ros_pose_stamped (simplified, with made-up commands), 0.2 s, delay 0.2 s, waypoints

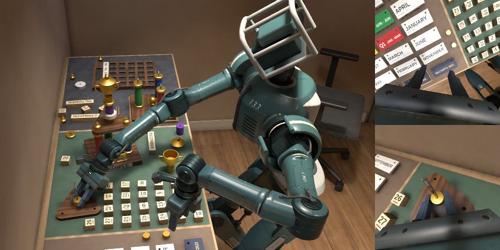R 700 66 31, 57 41 -71, 58 -81 0, 29. L 391 337 206, 11 -9 -99, -65 -76 -1, 54. Base. Camera 528 1205 1202, -13 -79 -60, -99 14 4
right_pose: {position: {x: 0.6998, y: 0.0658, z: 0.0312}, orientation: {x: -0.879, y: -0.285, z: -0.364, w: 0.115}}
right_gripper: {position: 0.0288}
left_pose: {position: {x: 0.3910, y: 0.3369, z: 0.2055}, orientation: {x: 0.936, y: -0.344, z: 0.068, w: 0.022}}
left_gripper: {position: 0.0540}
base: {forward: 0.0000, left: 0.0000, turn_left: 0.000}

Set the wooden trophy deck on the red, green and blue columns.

right_pose: {position: {x: 0.6899, y: 0.0672, z: 0.0712}, orientation: {x: -0.879, y: -0.284, z: -0.364, w: 0.115}}
right_gripper: {position: 0.0005}
left_pose: {position: {x: 0.3914, y: 0.3372, z: 0.2057}, orientation: {x: 0.937, y: -0.340, z: 0.074, w: 0.025}}
